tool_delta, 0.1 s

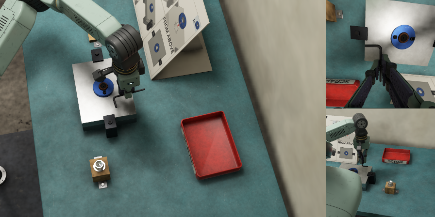R -46 1332 707, 1 100 1, -30 0 95, 5. Base. Camera 1443, 4 90 44, 100 -4 0

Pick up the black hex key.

R560499501500502506495
